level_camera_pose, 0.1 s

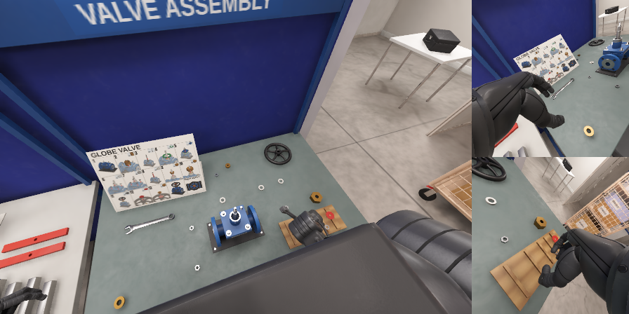R 265 688 203, -2 100 0, 83 2 56, 16, tips 14 19 91, 14 59 91, 6 37 62, -9 34 55, -18 32 50. L -475 544 -47, 38 92 12, -3 15 -99, 47, tips 13 -10 104, 20 -69 105, 5 -69 105, -8 -34 55, -18 -33 50. Base. Head -18 53. Camera 803, 0 80 60, 100 0 0
R566672301498600500583502556016t500500500i500500500m500500500r500500500l500500500 L381636238538592512497515401047t500500500i500500500m500500500r500500500l500500500 B500500500 E500500

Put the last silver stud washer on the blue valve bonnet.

R581675301500600499588501547016 L381636238538592512497514401046t500501500l501500500
